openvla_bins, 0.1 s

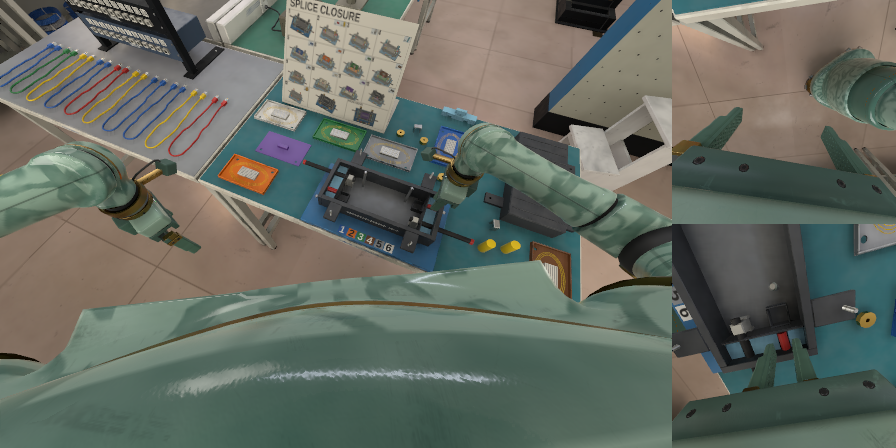R 276 -60 610, -1 39 92, 40 -84 36, 23. L -354 14 505, 1 40 92, 72 63 -28, 110. Base. Camera 614, 0 -40 -92

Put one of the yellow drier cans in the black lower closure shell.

135 128 117 128 128 128 54 128 128 128 128 128 128 255 128 128 128
